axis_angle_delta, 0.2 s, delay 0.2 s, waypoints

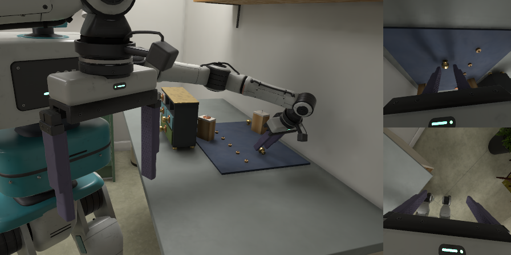R 430 -96 261, 0 0 -100, 0 -100 0, 128. L 312 672 43, -55 21 -81, -38 -93 2, 39. Base. Camera 735 -311 497, -58 73 -36, 77 63 6

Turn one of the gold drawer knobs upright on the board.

right position: 0.0 0.0 0.0; rotation: -0.39 -0.92 -0.06 0.1
left position: -0.2 0.0 0.3; rotation: -0.43 -0.90 -0.02 24.5
base: 0.0 0.0 0.0
